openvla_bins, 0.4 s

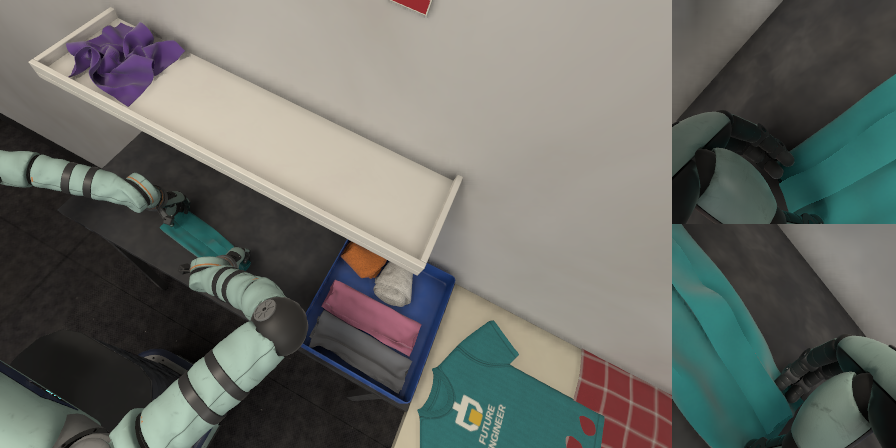R -272 119 983, -14 50 86, 41 -76 50, 43, tips 12 12 104, 18 67 105, 3 67 106. L -448 -21 1019, -21 63 75, -35 67 -65, 43, tips 13 -12 104, 18 -67 105, 3 -67 105. Base. Camera 1776, 12 -45 -89

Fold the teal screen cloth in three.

126 131 130 162 142 124 117 129 131 128 128 126 128 128 126 128 128 128 128 128 128 128 134 128 128 128 128 128 128 128 128 128 128 128 128
